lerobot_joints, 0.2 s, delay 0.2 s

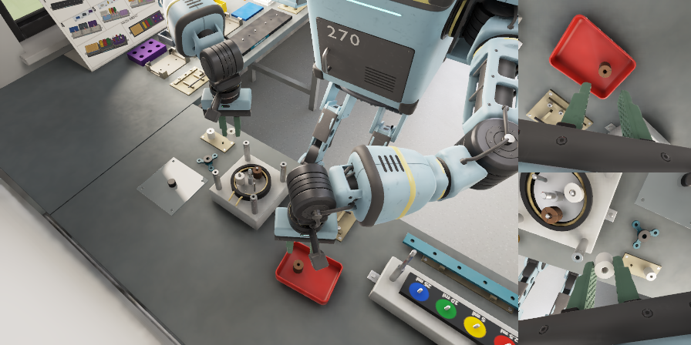R joints 125 37 -113 112 -85 73 37, 445 -165 154, 0 -1 -100, 56 -83 0, 23. L joints 98 22 -80 69 78 -90 78, 595 148 121, 0 0 -100, 53 -85 0, 36. Torso joints 457. Base. Camera 872 272 781, -46 -38 -80, -60 80 -3
{"right_j1.pos": 124.6, "right_j2.pos": 37.4, "right_j3.pos": -113.2, "right_j4.pos": 111.7, "right_j5.pos": -84.6, "right_j6.pos": 72.9, "right_j7.pos": 37.2, "right_grip.pos": 21, "left_j1.pos": 98.3, "left_j2.pos": 21.8, "left_j3.pos": -80.4, "left_j4.pos": 68.9, "left_j5.pos": 77.7, "left_j6.pos": -90.5, "left_j7.pos": 78.3, "left_grip.pos": 32, "t1.pos": 456.6, "forward.pos": 0.0, "left.pos": 0.0, "turn_left.pos": 0.0}

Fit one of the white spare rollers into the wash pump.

{"right_j1.pos": 122.3, "right_j2.pos": 24.0, "right_j3.pos": -110.6, "right_j4.pos": 98.5, "right_j5.pos": -81.4, "right_j6.pos": 73.1, "right_j7.pos": 37.3, "right_grip.pos": 0, "left_j1.pos": 98.4, "left_j2.pos": 21.9, "left_j3.pos": -80.3, "left_j4.pos": 69.1, "left_j5.pos": 77.7, "left_j6.pos": -90.5, "left_j7.pos": 78.4, "left_grip.pos": 32, "t1.pos": 455.9, "forward.pos": 0.1, "left.pos": 0.0, "turn_left.pos": 0.0}
